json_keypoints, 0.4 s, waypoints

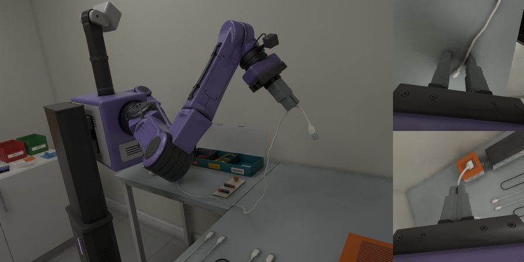R 237 -655 440, 19 -59 -79, -97 4 -26, 2. L 316 22 19, 0 0 -100, -99 12 0, 28. Base. Camera -336 -1012 573, 60 76 -26, 76 -64 -12
{"right": {"points": [214.5, -584.4, 533.9, 247.9, -655.4, 442.4, 226.3, -654.6, 436.6]}, "left": {"points": [316.0, 21.2, 139.1, 292.2, 24.6, 19.0, 340.2, 18.6, 19.1]}, "base": [0.0, 0.0, 0.000]}

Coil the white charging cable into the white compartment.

{"right": {"points": [214.2, -583.9, 534.1, 246.5, -654.9, 442.3, 227.2, -654.2, 437.2]}, "left": {"points": [321.5, 61.6, 166.4, 296.9, 64.3, 46.5, 344.9, 58.3, 46.3]}, "base": [0.1, 0.0, 0.000]}
